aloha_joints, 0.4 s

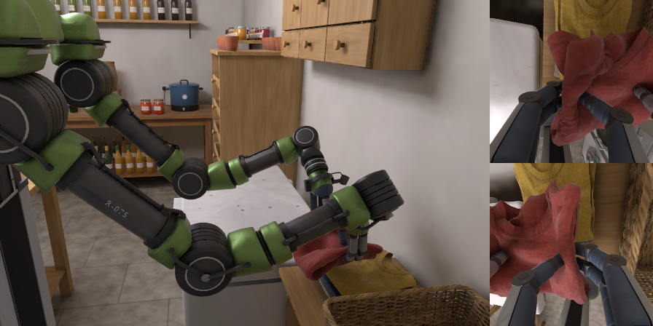R joints 0 39 75 53 -101 103, 698 -108 1012, 11 21 -97, 4 -98 -20, 3, tips 0 -12 146, 12 8 147, -12 7 147. L joints -8 39 76 50 -95 109, 695 27 1013, 11 -20 -97, -1 -98 20, 4, tips 0 13 145, 12 -7 148, -12 -8 146. Torso joints 640. Base. Camera 317 -775 1484, 18 93 -32, 98 -18 1
[-0.133, 0.675, 1.318, 0.878, -1.654, 1.894, 0.03, 0.000, 0.013, 0.145, 0.012, -0.007, 0.148, -0.012, -0.008, 0.146, 0.003, 0.676, 1.312, 0.931, -1.769, 1.798, 0.02, 0.000, -0.012, 0.146, 0.012, 0.008, 0.147, -0.012, 0.007, 0.147, 0.640, 0.000, 0.000, 0.000]

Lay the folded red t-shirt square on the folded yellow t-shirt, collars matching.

[-0.135, 0.734, 1.212, 0.863, -1.610, 1.834, 0.00, 0.000, -0.015, 0.129, 0.012, 0.018, 0.134, -0.012, 0.013, 0.135, 0.002, 0.736, 1.204, 0.912, -1.724, 1.733, 0.00, 0.000, 0.018, 0.128, 0.012, -0.014, 0.134, -0.012, -0.018, 0.134, 0.640, 0.000, 0.000, 0.000]
